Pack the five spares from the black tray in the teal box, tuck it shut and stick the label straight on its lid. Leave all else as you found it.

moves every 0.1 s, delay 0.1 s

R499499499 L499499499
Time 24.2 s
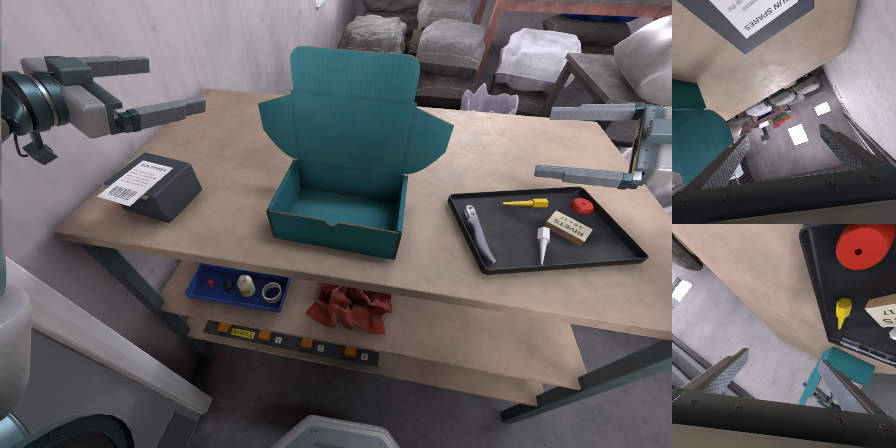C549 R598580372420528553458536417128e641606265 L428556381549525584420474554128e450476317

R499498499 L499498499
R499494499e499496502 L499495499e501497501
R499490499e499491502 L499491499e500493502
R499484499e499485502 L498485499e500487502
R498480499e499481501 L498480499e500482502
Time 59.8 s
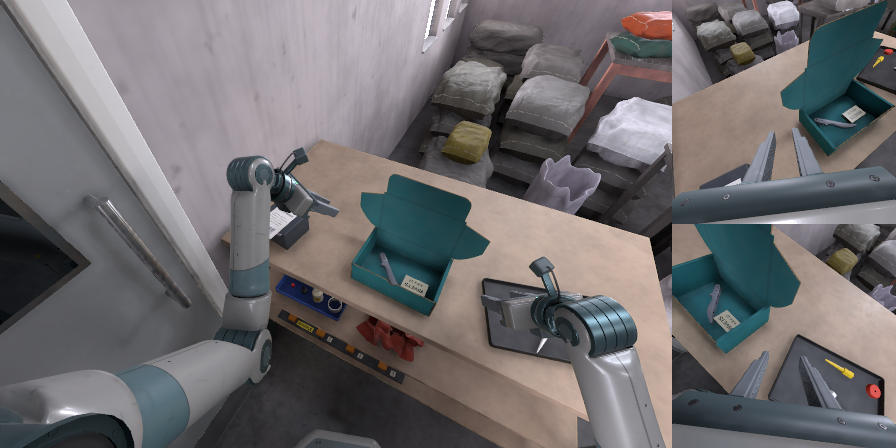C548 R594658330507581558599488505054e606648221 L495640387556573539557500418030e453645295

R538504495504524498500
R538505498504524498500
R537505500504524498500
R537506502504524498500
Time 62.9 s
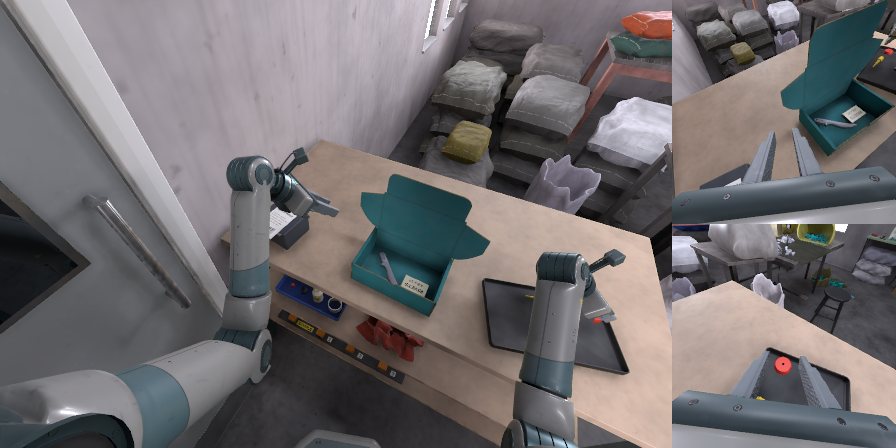C549 R663671332575566503504500400051e580653255 L495640386556573539557500418030e453645295

R510523499
R506521498
R502517498
R500509499
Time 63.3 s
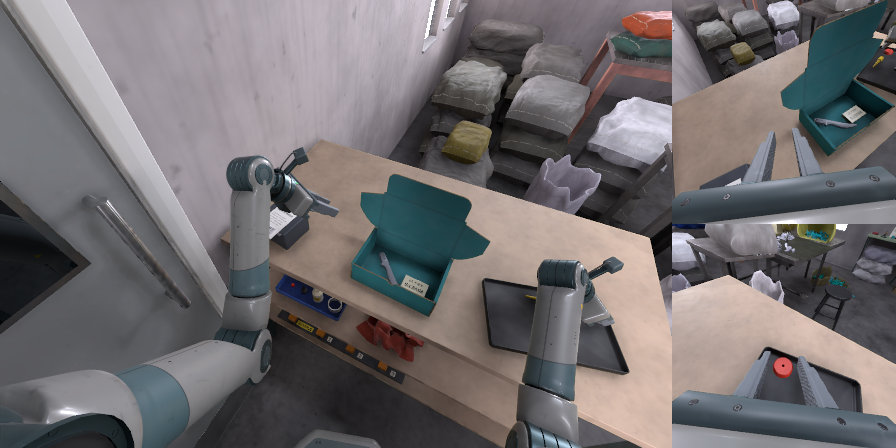C549 R667679331575566503504499400049e582653254 L495640386556573539557500418030e453645295

hold
hold
hold
R499499499501500500492
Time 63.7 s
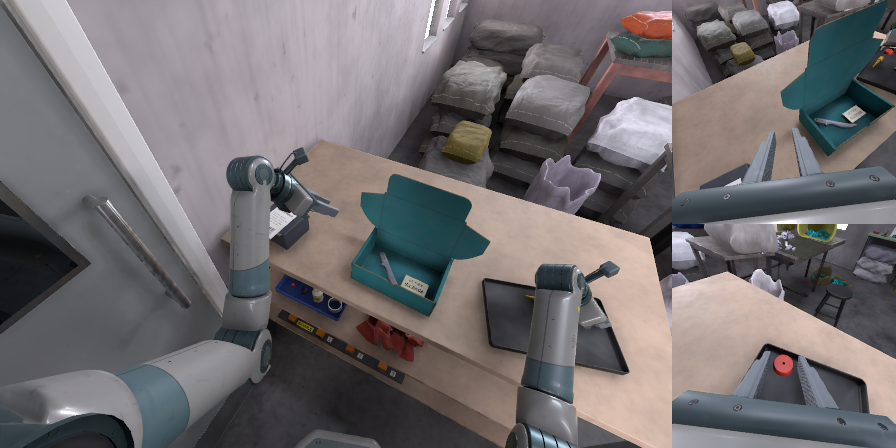C549 R667681331575566503504500400049e581653253 L495640386556573539557500418030e453645295

hold
R499499499500500500492
hold
R499498499500500500492
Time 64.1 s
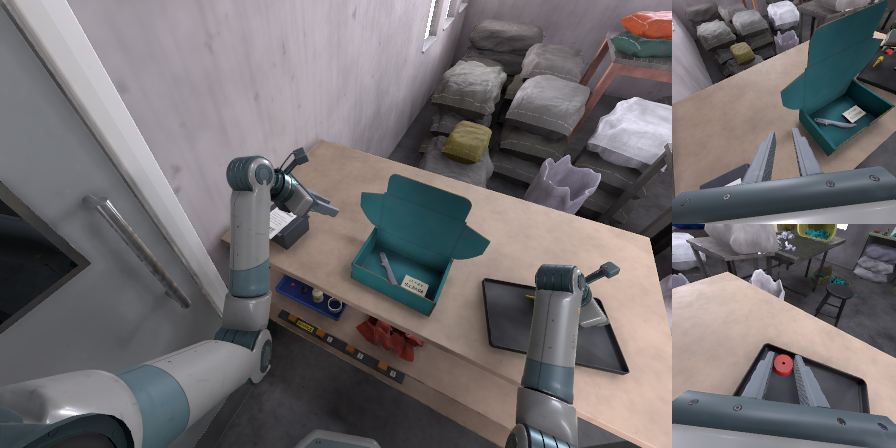C549 R667681331575566503504500400036e581653253 L495640386556573539557500418030e453645295

hold
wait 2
R499488499
R498477499
R491465500500497501500e504498504
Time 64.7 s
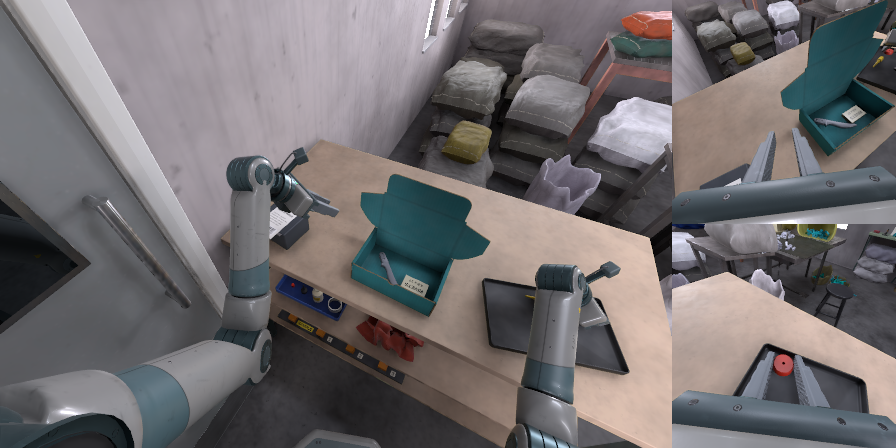C549 R667680331575566503504500400036e581653253 L495640386556573539557500418030e453645295

R481461501499494501500e501499500
R463465502499488501500e493504491
R447473502498483502500e485508482
R434480502498479502500e480510476
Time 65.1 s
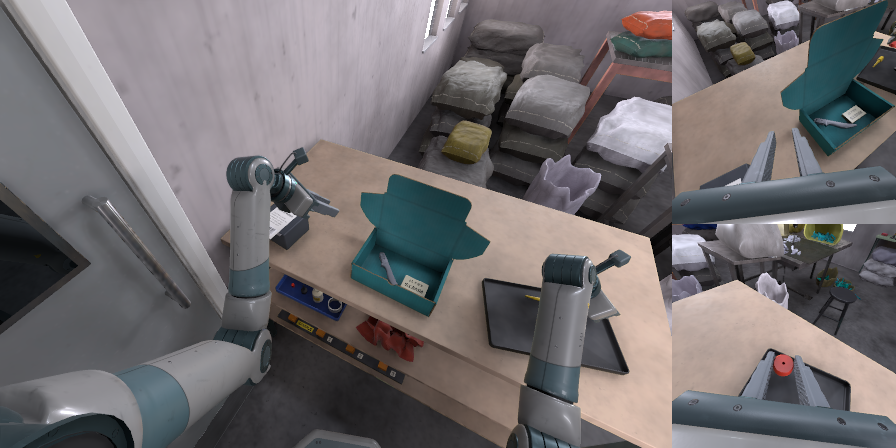C549 R661669332574567508511500401036e581654252 L495640386556573539557500418030e453645295

R429483503498478502500e480509475
R428485503498477502500
R427486504498477503500
R427486504498476503500
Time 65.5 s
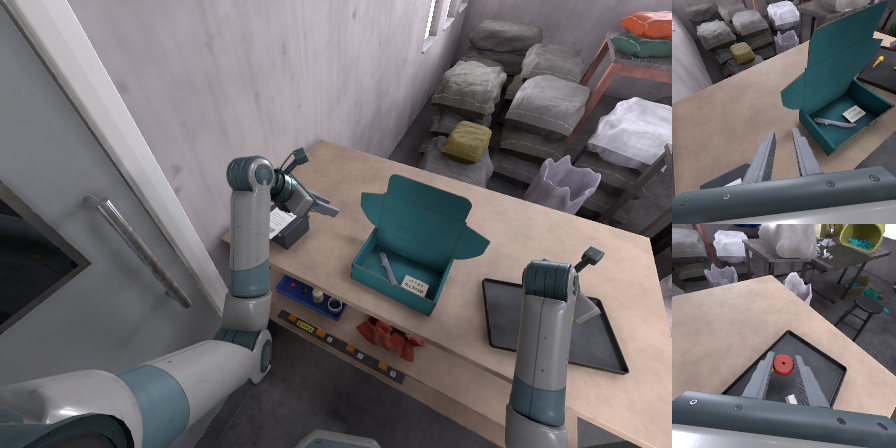C549 R639663333569568524535498406036e575657244 L495640387556573539557500418030e453645295

R427486506498477503500e485504487
R427488510498477503500e486503493
R427490515498478503500e486502501
R428493522498478503500
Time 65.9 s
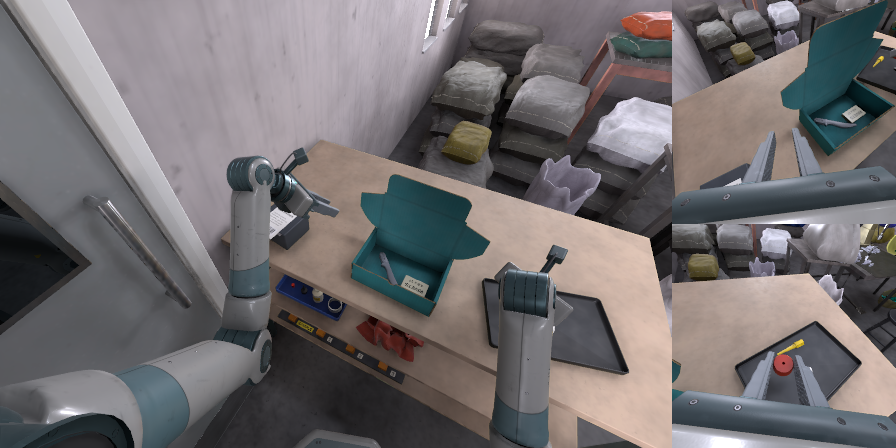C548 R614658335558571540559497419036e569659239 L495640387556573539557500418030e453645295

R430495528498479503500
R432497533498480503500
R434498537499481503500
R436498538499481503500e486495526
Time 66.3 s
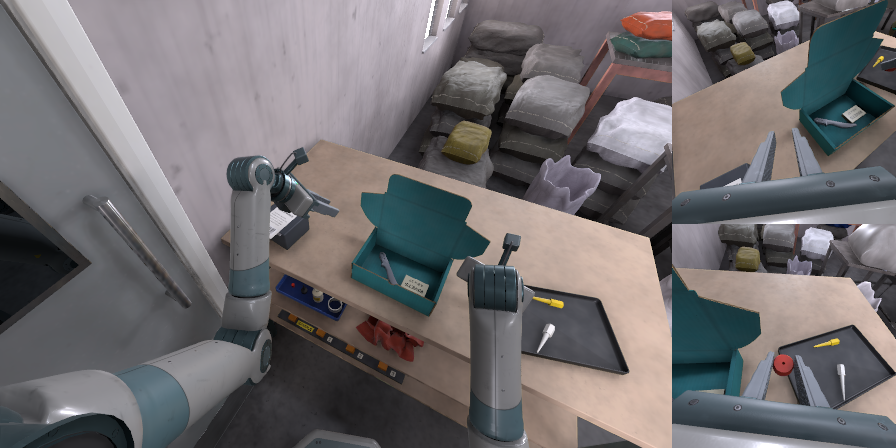C549 R590657344544574551577498436036e563658243 L495640387556573539557500418030e453645295

R436500538499481503500e488494526
R440506536499482502500
R446515533499484502500
R461531525500488502500
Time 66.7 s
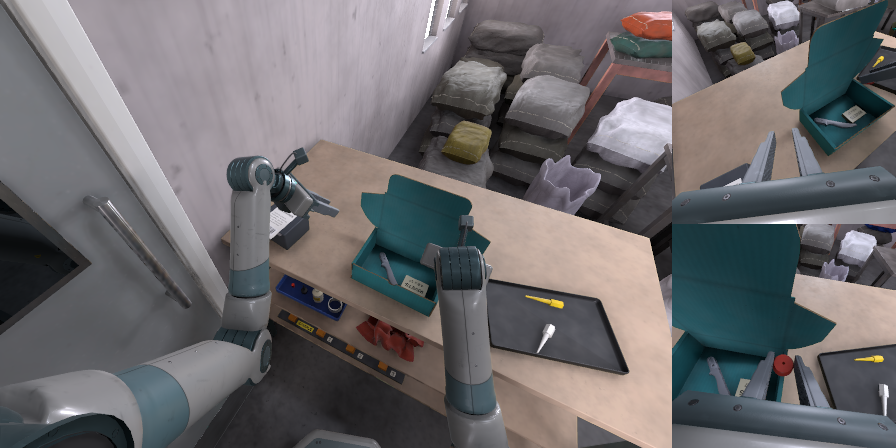C549 R569657357530576557589499454036e558657251 L495640387556573539557500418030e453645295

R476545517500492502500
R489553508
R497551503
R500540500
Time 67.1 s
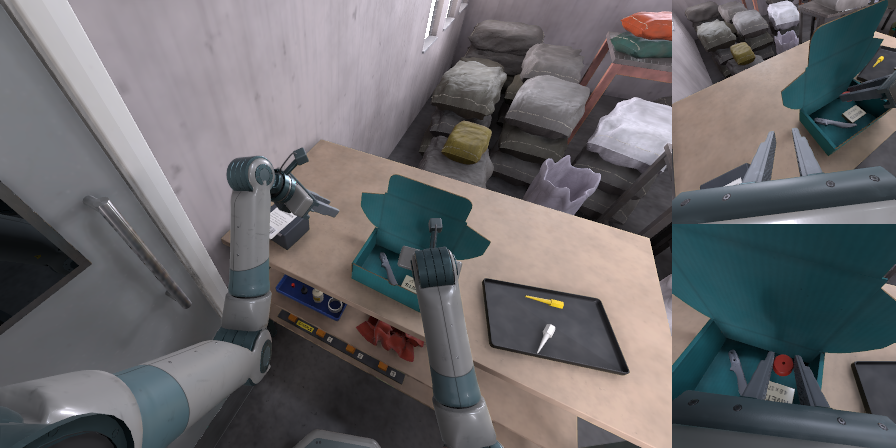C549 R558670365523577560594500465036e556657250 L495640386556573539557500418030e453645295

R502526499
R501514499
hold
hold
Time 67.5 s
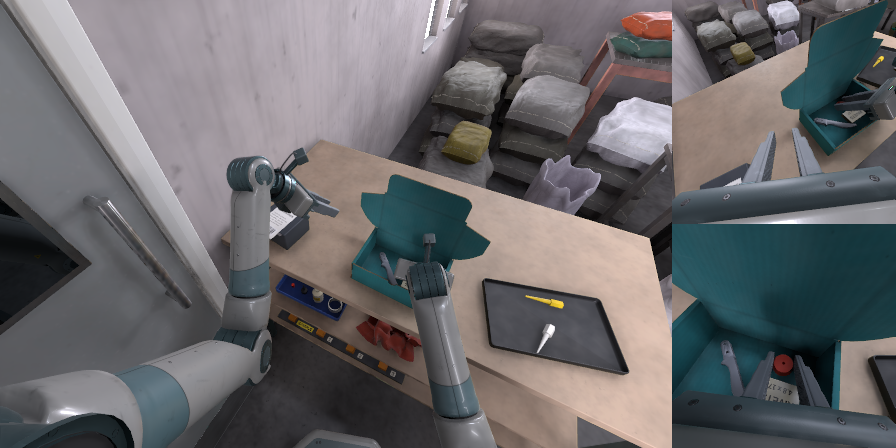C549 R558681365522577560594500465036e556658245 L495640387556573539557500418030e453645295

hold
R501500498500500500512
hold
hold
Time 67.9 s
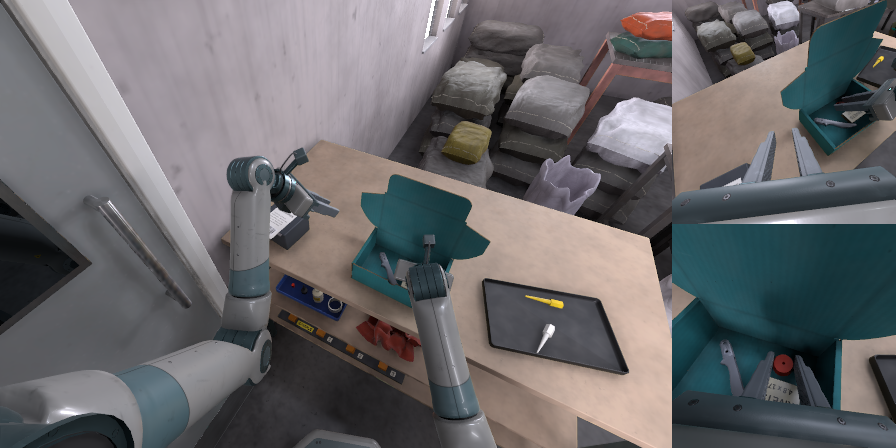C549 R558682365522577560594500465048e557658245 L495640387556573539557500418030e453645295

R500499499
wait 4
R501499500
hold
hold
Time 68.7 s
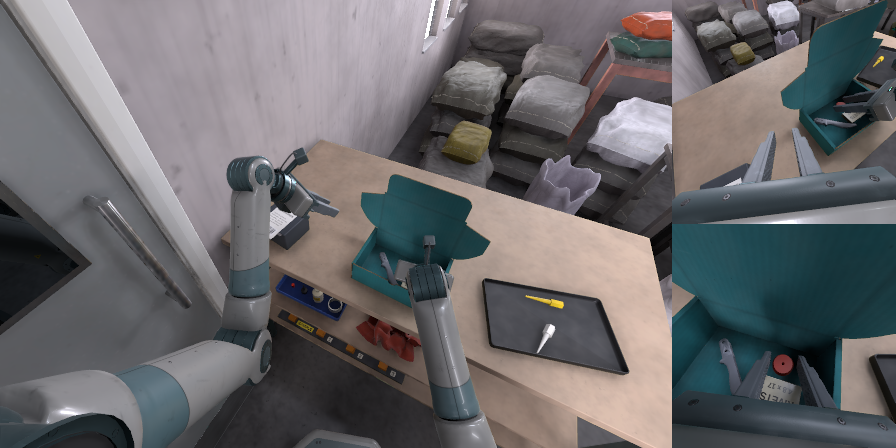C549 R559682365522577560594500465048e557658245 L495640387556573539557500418030e453645295

hold
R500489498
R500477498e502499510
R499458497e501497518
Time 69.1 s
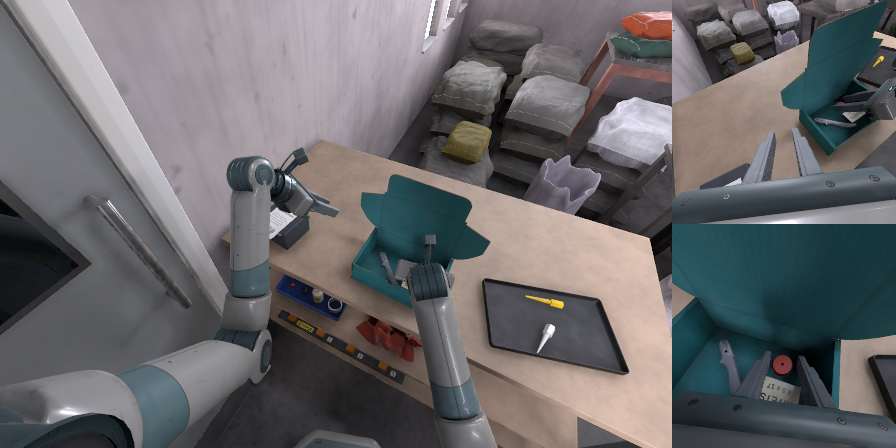C549 R559679365522576561594501465048e557658246 L495640387556573539557500418030e453645295

R501446496499499500500
R508443491499495500500
R518450485499491499500
R530466478499485499500
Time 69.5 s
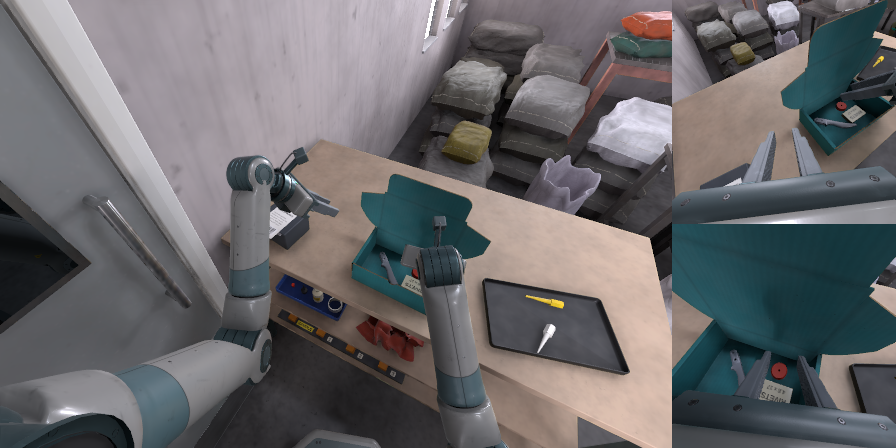C549 R561661363519577561595500470048e560656252 L495640386556573539557500418030e453645295

R539481473499480499500
R545492470498478499500
R547496469498477499500
R547498470498476499500
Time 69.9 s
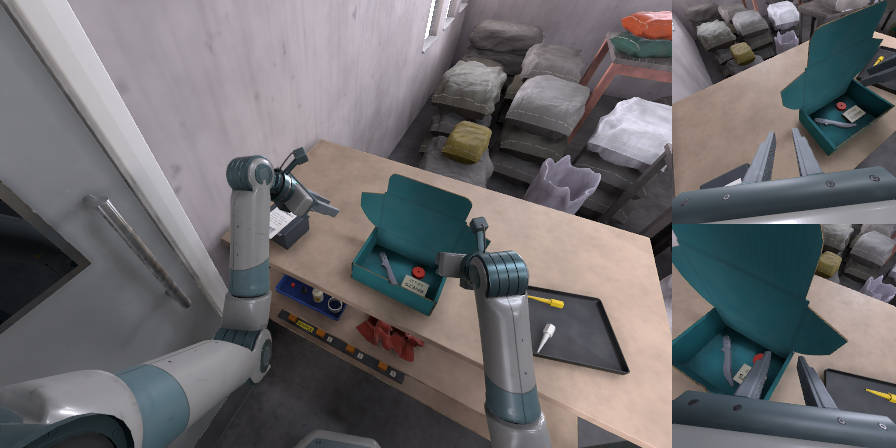C549 R573657355507578563599499490048e574656247 L495640387556573539557500418030e453645295

R546500471498476499500
R545502474498476499500
R545503477498476499500
R545504481498477500500
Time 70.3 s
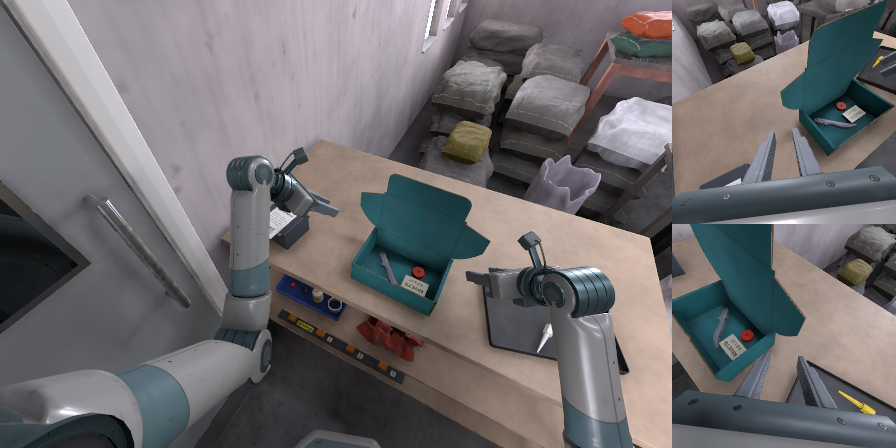C549 R589657346491579560598497518048e598651235 L495640387556573539557500418030e453645295

R544506485498477500500
R542507489498477500500e546471488
R542508492498476499500e541471495
R541509494498476499500e536472502
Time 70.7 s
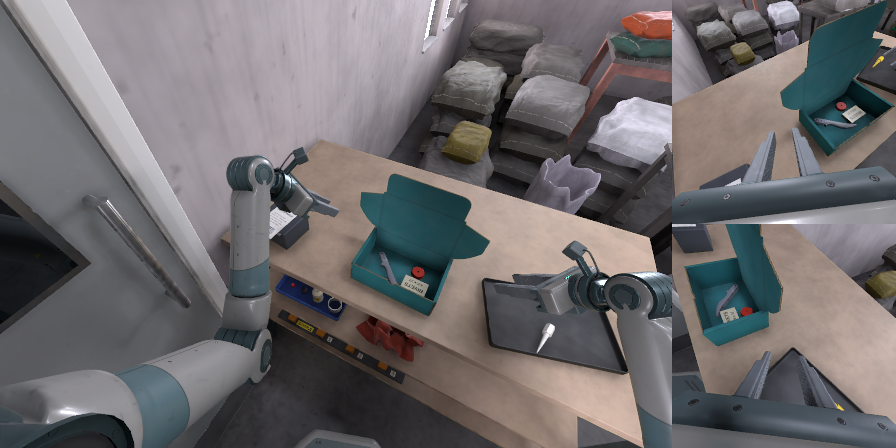C548 R605661341473581552588498548048e621639227 L495640387556573539557500418030e452645295

R541510496499477499500
R541510497499477499500
R541510497499477499500
R541510497498477499500
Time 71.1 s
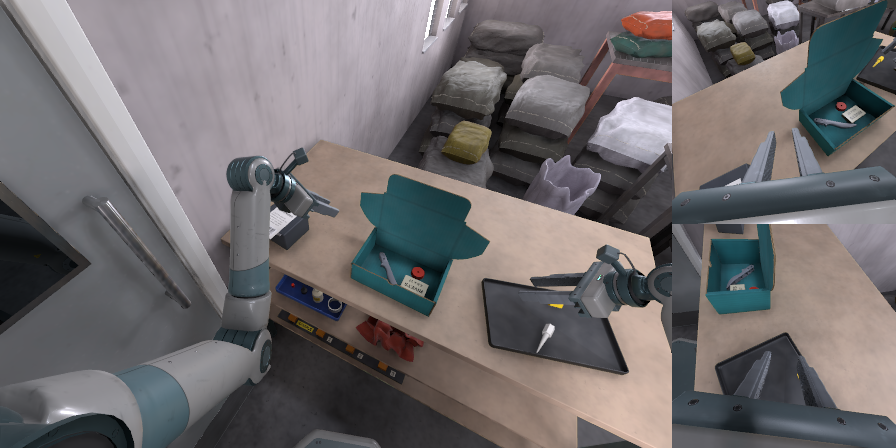C548 R620665340461582542571498570048e631630230 L495640387556573539557500418030e452645295

R541511497498477498500
R542511497498476498500
R542510497498477498500
R539509497499479499500
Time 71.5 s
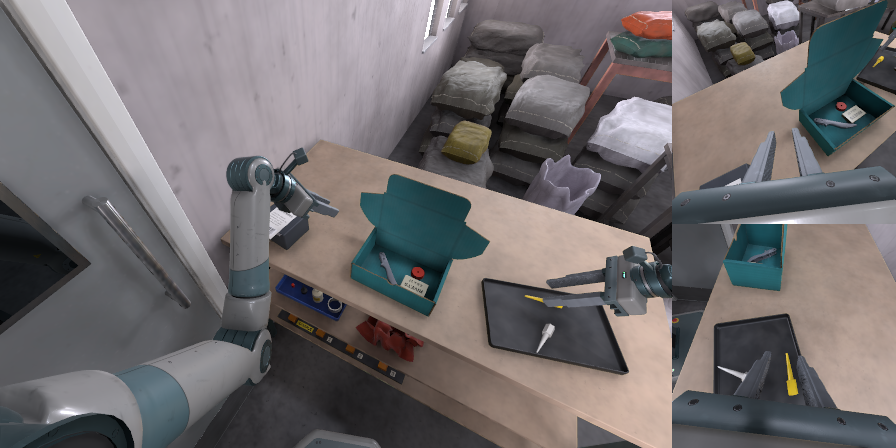C549 R632669339453583529552499586048e637623237 L495640387556573539557500418030e452645295

R534508497499482499500
R525506497499486499500
R517503497499491498500
R508500498500495498500
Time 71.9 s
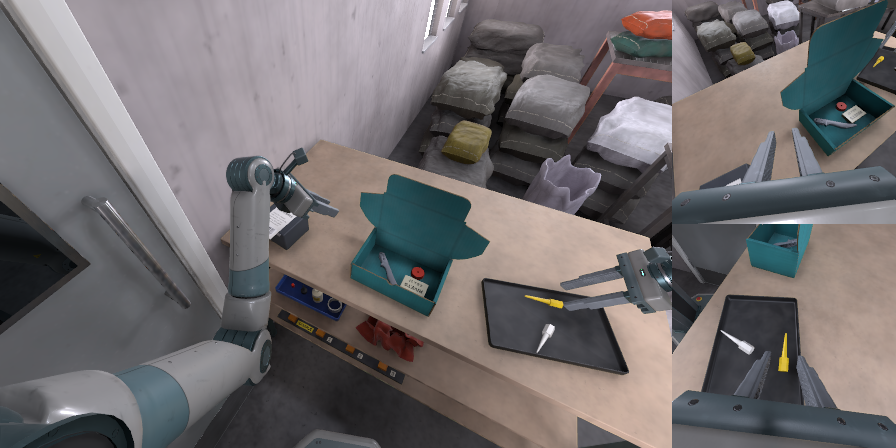C549 R644671338448583518533501594048e640616249 L495640386556573539557500418030e452645295

hold
hold
R499499499
hold
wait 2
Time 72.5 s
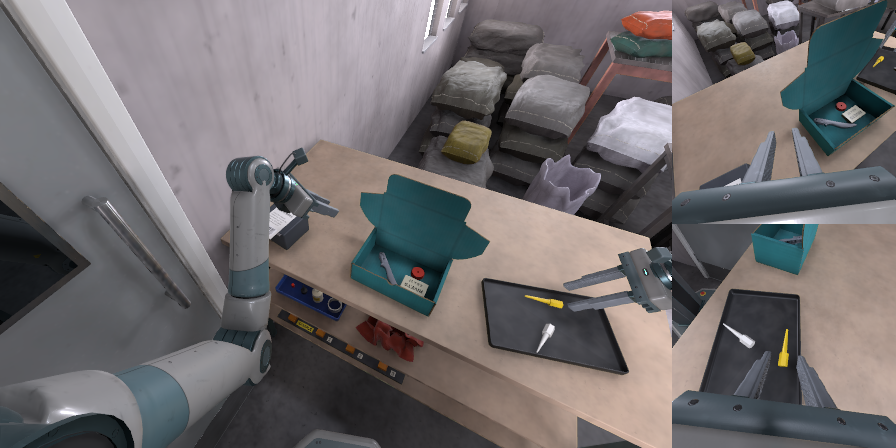C549 R645672338449584516530500595048e641614251 L495640386556573539557500418030e452645295

hold
hold
R498498499
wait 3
R493505501500500500487
R488512503
R485520503
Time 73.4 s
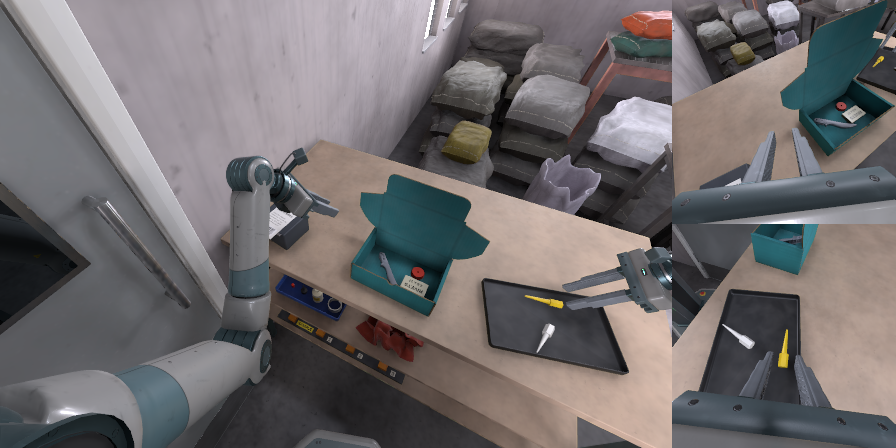C549 R644674339449584516530500595035e640616251 L495640387556573539557500418030e452645295

R488523503
R492521501
R496516500
R499509499
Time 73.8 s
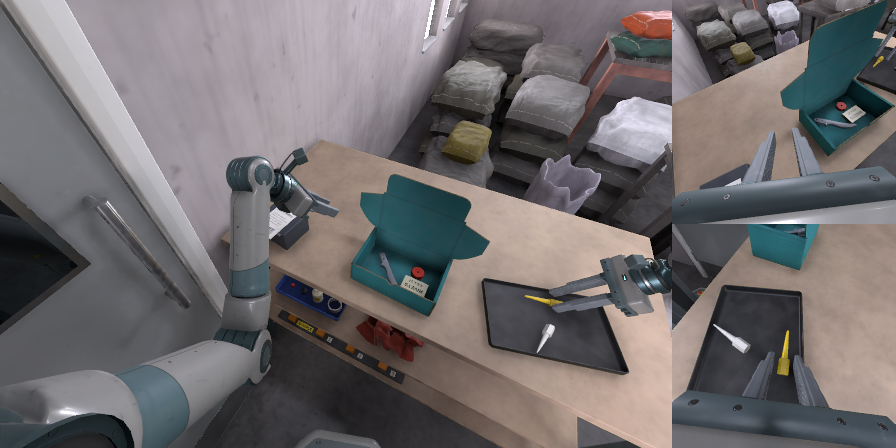C549 R641680339448584516530500595035e638618252 L495640386556573539557500418030e452645295

hold
hold
hold
R498499499500500500492
hold
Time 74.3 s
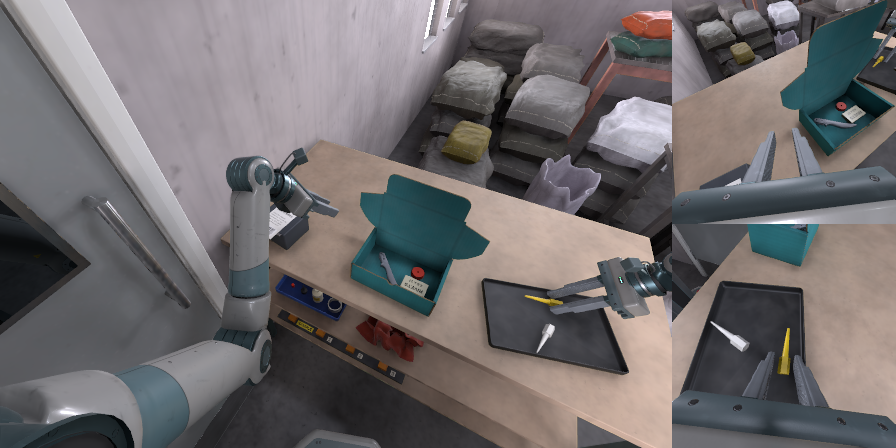C549 R641682339449584516530500595035e637619252 L495640386556573539557500418030e452645295

R499499499500500500492
R499498499
R499498500500500500492
hold
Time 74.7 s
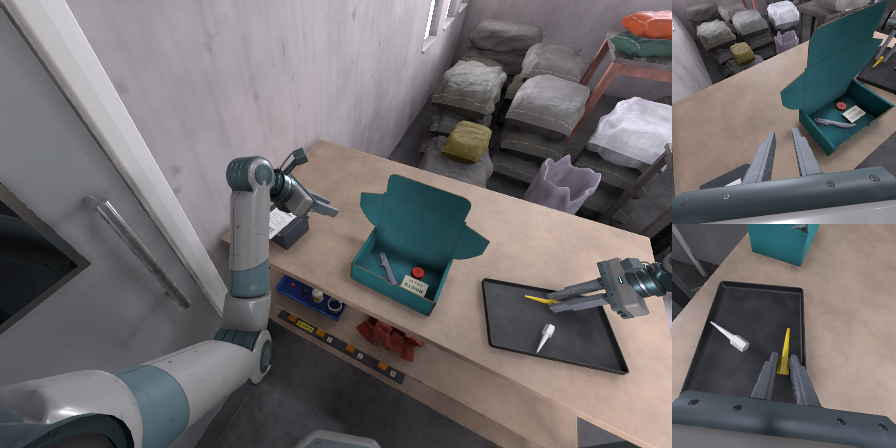C549 R641682339448584516530500595022e637619252 L495640386556573539557500418030e452645295

hold
hold
R499489499500500500492
R498478499
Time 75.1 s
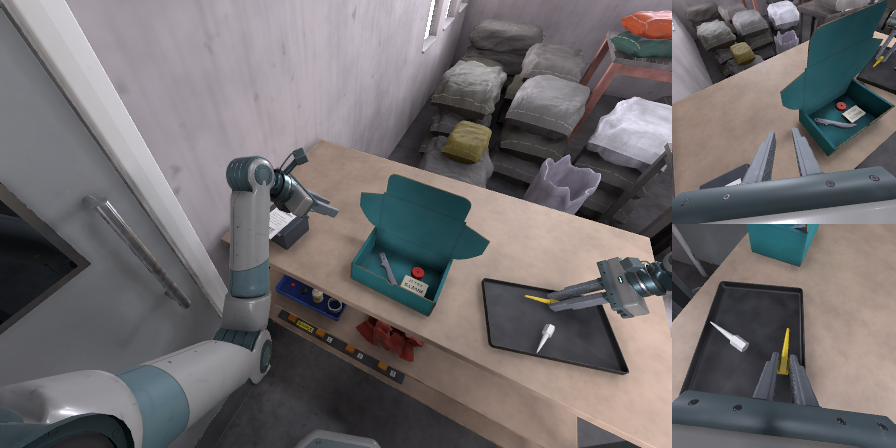C549 R641682340448584516530500595019e637619253 L495640386556573539557500418030e452645295

R493466499500502500500
R484460499500504500500
R467464500501507500500
R451472501500510501500e492517480
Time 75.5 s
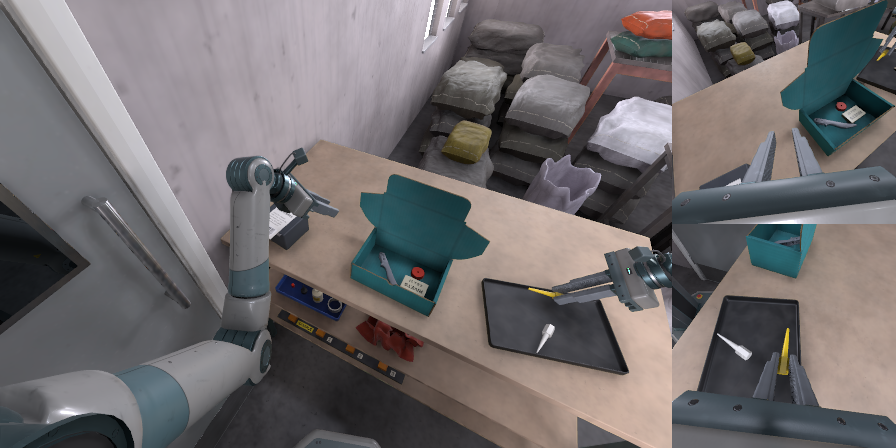C549 R638672340449584518533500594019e639617250 L495640386556573539557500418030e452645295

R439479502501513501500e485524481
R434482503500515501500
R433483503500515501500
R433484503500515502500
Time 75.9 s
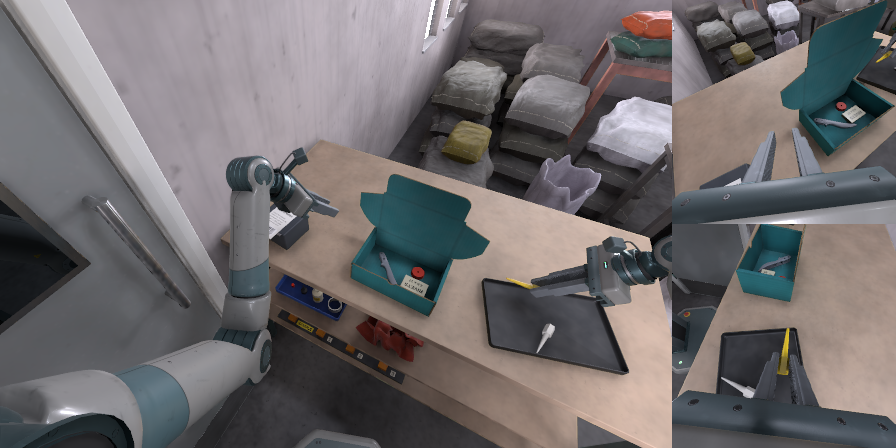C549 R618665341453585525547500588019e636624242 L495640387556573539557500418030e452645295

R434484504501515502500
R434485506501515501500e473525503
R434486510501515501500e469525511
R434488515500514501500e465525520
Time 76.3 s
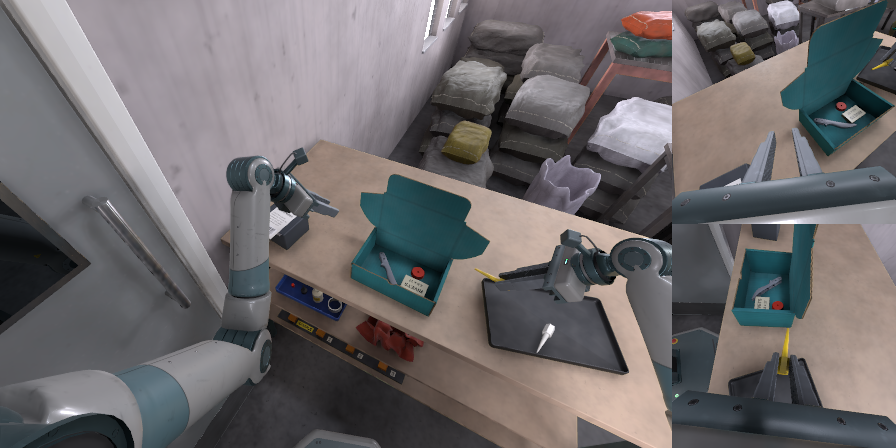C548 R596660343458584534562500578019e628631240 L495640387556573539557500418030e452645295

R436491521500514501500e462523528
R438494525500513501500e458521533
R440496530501512501500e455519537
R441497533501512500500e453516539
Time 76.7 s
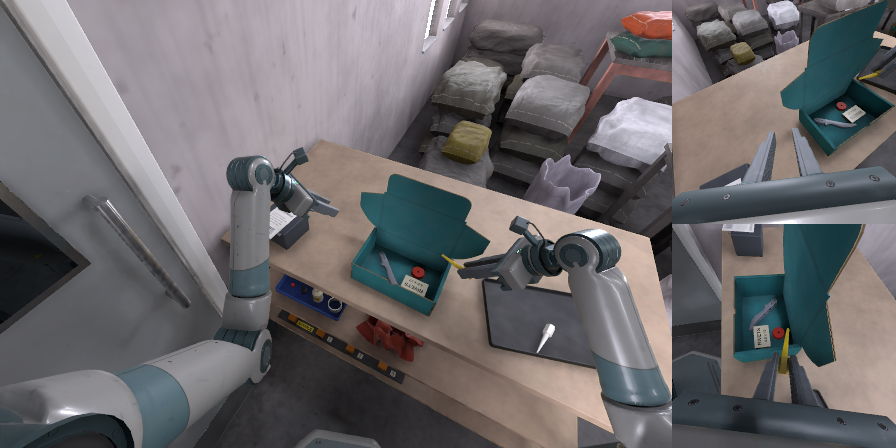C549 R575657350463584540574500567019e616640248 L495640387556573539557500418030e453645295

R441498535501512500500e451513540
R442500535500512500500e449510538
R447507532500511500500
R455516529501509500500
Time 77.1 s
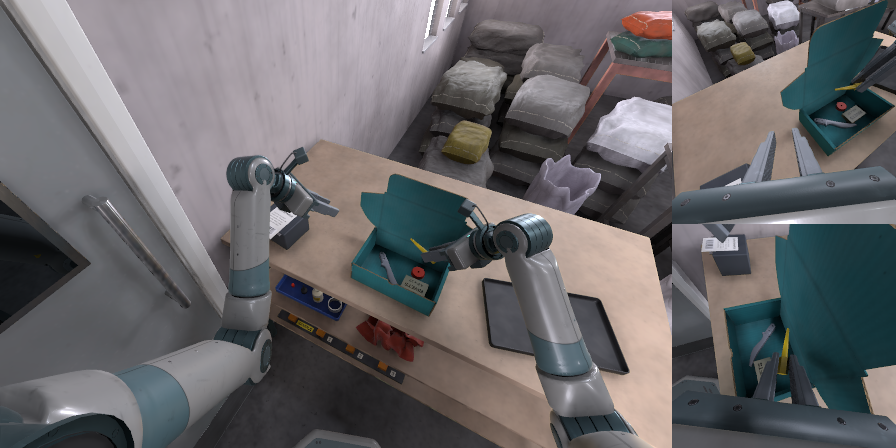C549 R556657362469583545583501556019e600645260 L495640386556573539557500418030e453645295

R468533521501507500500
R482546513
R493552506
R499548502
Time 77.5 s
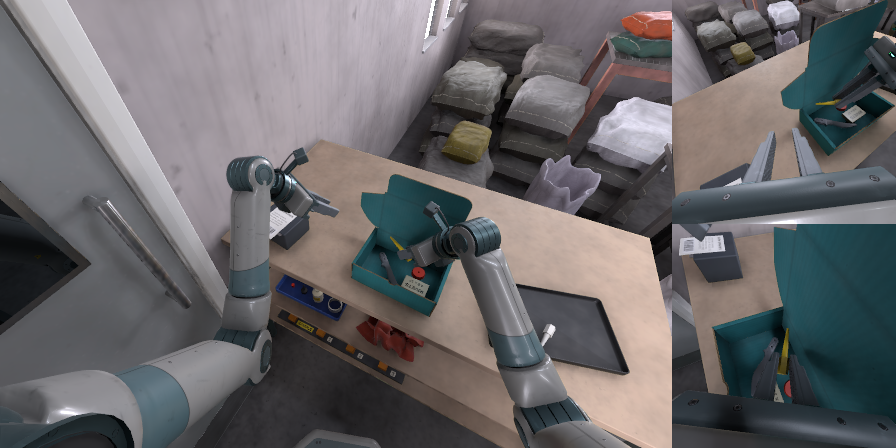C549 R545669370472583548587500549019e588648264 L495640386556573539557500418030e453645295

R501537500
R501524499
R500512499
hold
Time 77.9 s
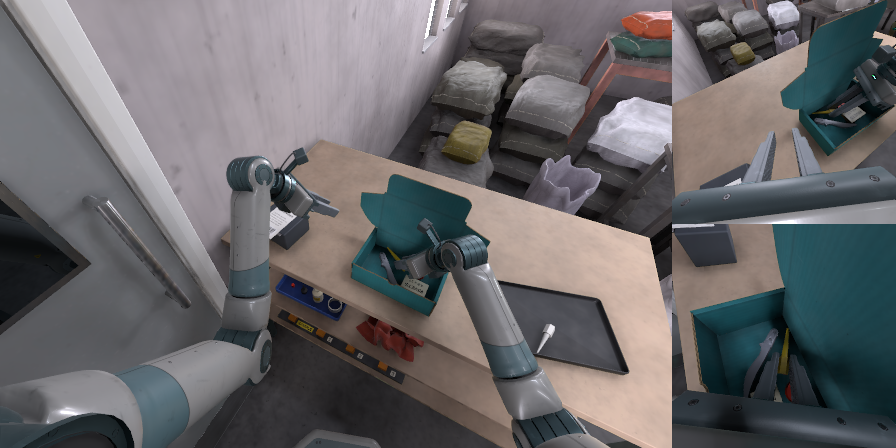C549 R545681370472583548587500549019e586650260 L495640386556573539557500418030e453645295

hold
hold
R500499499
hold
R501499499
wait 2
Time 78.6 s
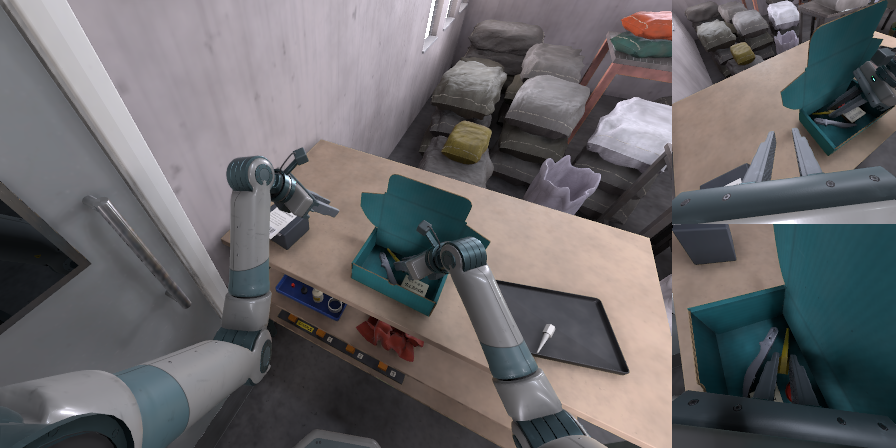C549 R545682370472583548587500549019e586650259 L495640386556573539557500418030e453645295

hold
R500499499500500500519
hold
hold
hold
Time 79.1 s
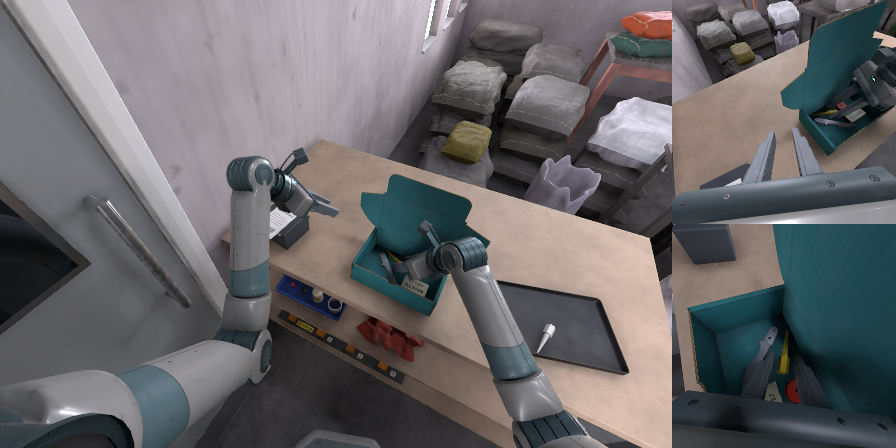C549 R546682370472583548587500549038e587650259 L495640386556573539557500418030e453645295

hold
hold
R500489499
R500477499
R500459499e500494515
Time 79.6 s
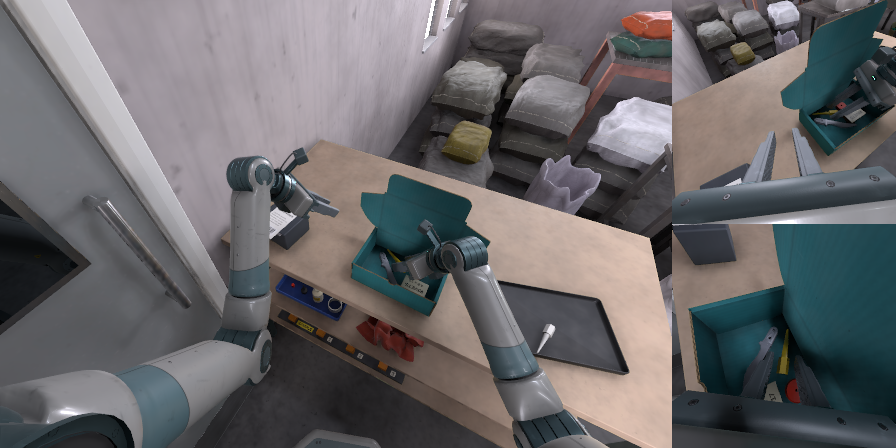C549 R546679370472583548587500549038e587650260 L495640386556573539557500418030e453645295

R501446498500501500500
R508443492500504500500
R519449485499508500500
R534466474498513500500
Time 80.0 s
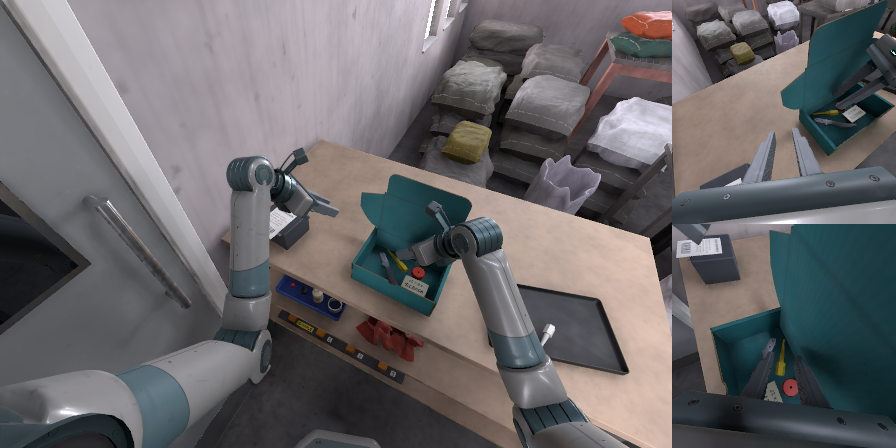C549 R547664369474583549588500547038e588648264 L495640386556573539557500418030e453645295

R546481466498518500500
R553494461498521500500
R555500459498523500500
R554504460498523500500e509509461
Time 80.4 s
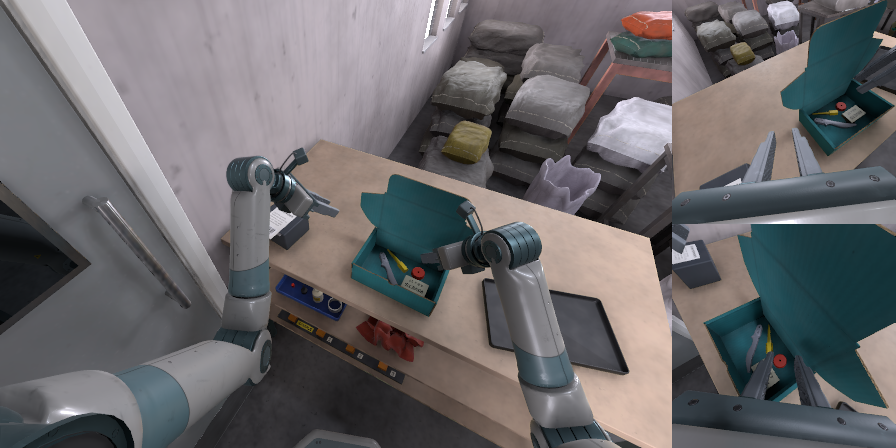C549 R565657356486584552597501525038e594649254 L495640386556573539557500418030e453645295

R552506462498523500500
R550509463497524500500
R548510465497524500500
R546512466497524500500
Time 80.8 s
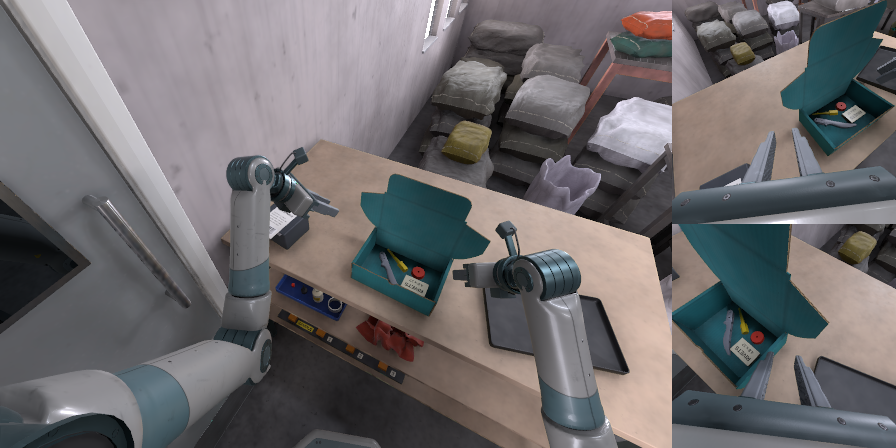C549 R580659345498585552600502501038e596651244 L495640387556573539557500418030e453645295

R545512466498524499500
R544512467498524499500
R543512467498524499500
R543512467498523500500
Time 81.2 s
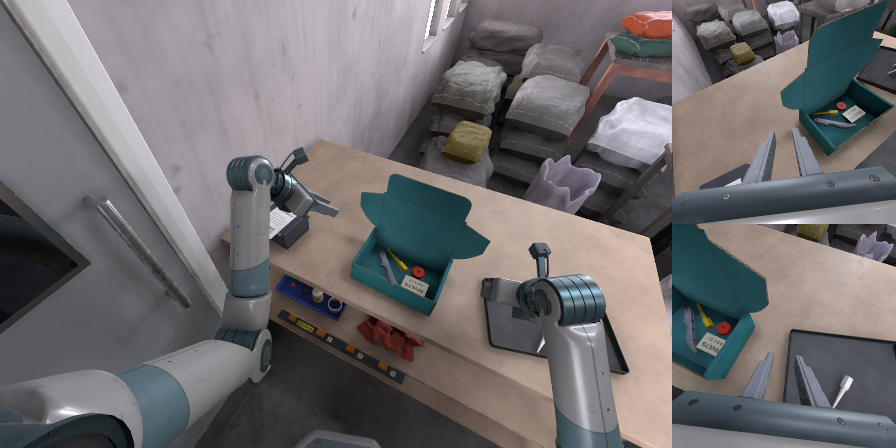C548 R596664334512587549596502473038e595653233 L495640387556573539557500418030e453645295

R542512466497523500500
R543512466497524500500
R542511466498524500500
R539511469498521500500
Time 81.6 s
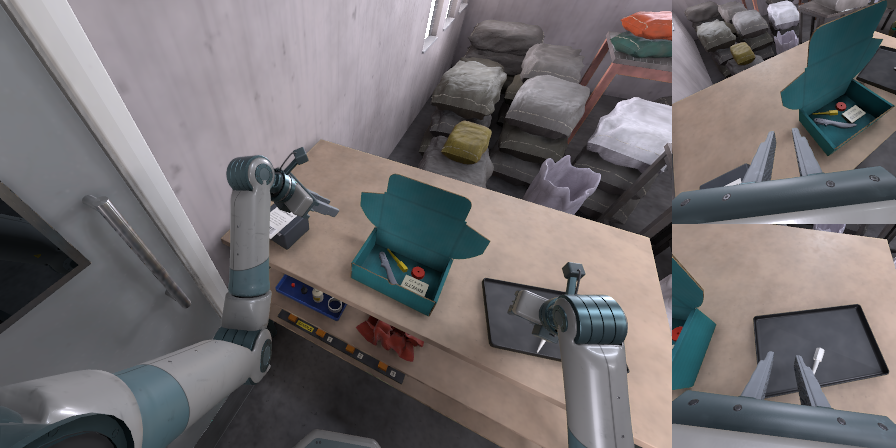C548 R610668323524588541585502447038e594654225 L495640387556573539557500418030e453645295

R534509473498518499500
R525507479498514499500
R516504486499510499500
R508501492
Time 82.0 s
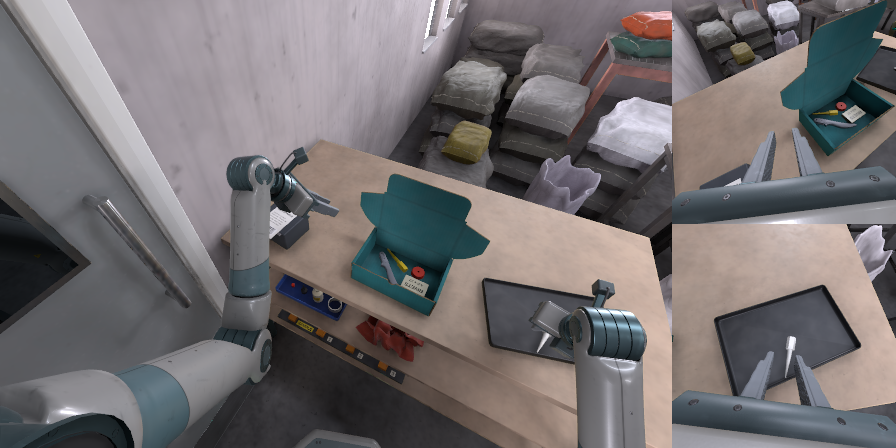C548 R621671315531589534573500431038e592654219 L495640387556573539557500418030e453645296

hold
hold
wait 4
R504505503500500500489
R508512507
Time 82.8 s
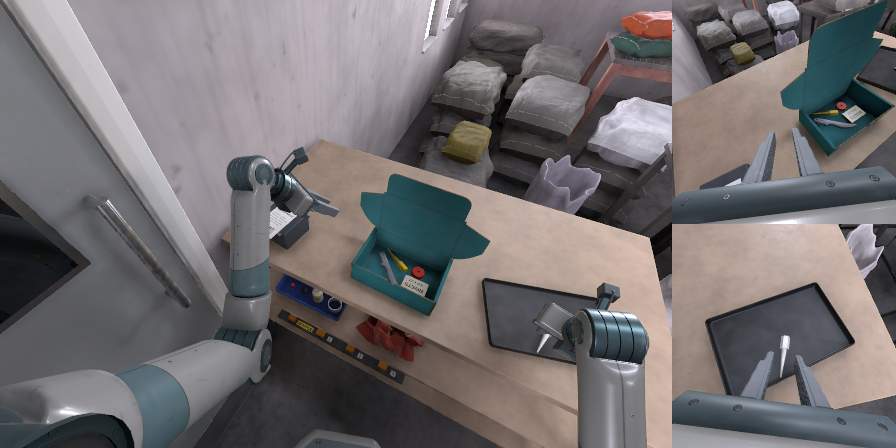C548 R623672313533589532570500429038e592654219 L495640387556573539557500418030e453645296

R509520508500499500500
R507523506
R504522503
R501517501
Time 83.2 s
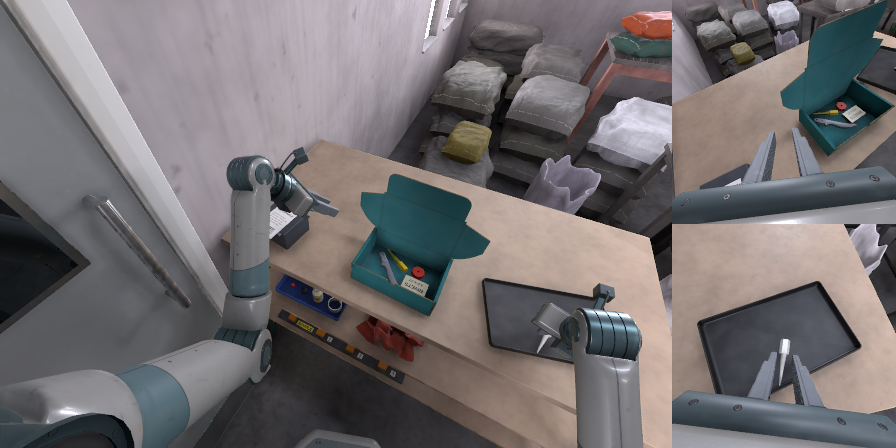C549 R626677316532589532571500429027e592654218 L495640387556573539557500418030e453645295

R499510500
hold
hold
hold
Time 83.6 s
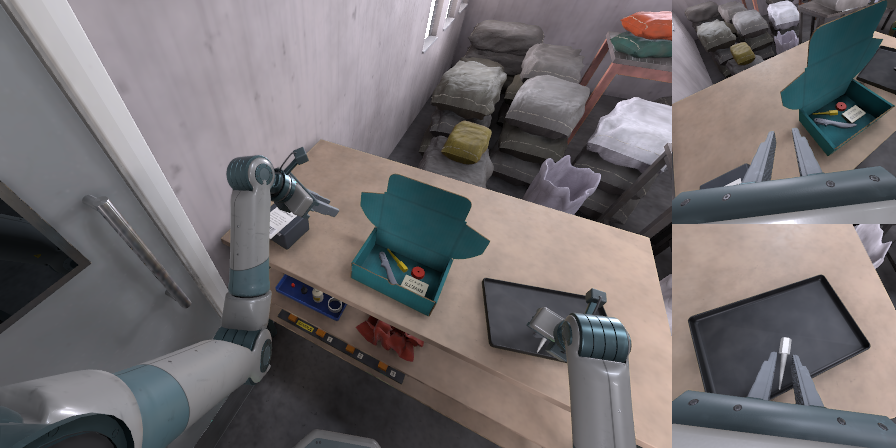C548 R626682316532589533571500430027e591655217 L495640387556573539557500418030e453645296

R500499499500500500492
hold
hold
R499498499500500500492
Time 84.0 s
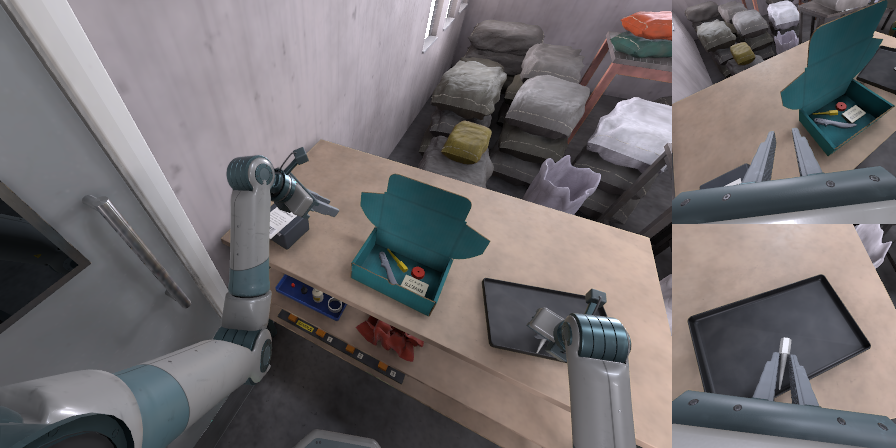C548 R626682316532589533571500430019e591655217 L495640387556573539557500418030e453645295

hold
R499498499501500500496
hold
hold
